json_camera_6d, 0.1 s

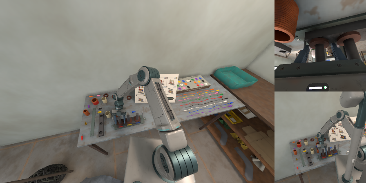R -146 260 783, 3 98 19, 100 -4 3, 63. Base. Head 6 49. Camera 810, 0 -66 -75
{"arm": {"position": [-0.146, 0.260, 0.783], "rotation": [-0.039, -0.193, 0.980, 0.999, -0.040, 0.032], "gripper": 0.063}, "base": [0.000, 0.000, 0.000], "head": [0.101, 0.850]}

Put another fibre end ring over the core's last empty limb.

{"arm": {"position": [-0.148, 0.260, 0.783], "rotation": [-0.037, -0.196, 0.980, 0.999, -0.036, 0.031], "gripper": 0.064}, "base": [0.000, 0.000, 0.000], "head": [0.103, 0.851]}
